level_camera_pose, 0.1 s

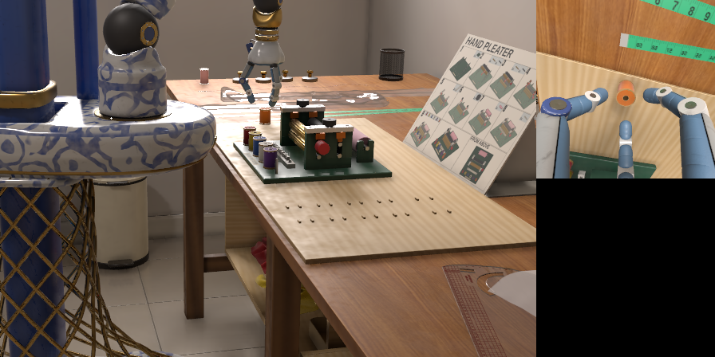R 2 462 2240, -1 100 0, 100 1 -3, 51, tips 0 -34 147, 29 17 146, -29 17 147. Base. Camera 1338, 1 29 96, 100 -2 0
R500616810499600500600501497051t500500500i500500500m500500500 B500500500

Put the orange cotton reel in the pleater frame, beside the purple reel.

R500618810499600500600501497042t500505500i496498500m505497500
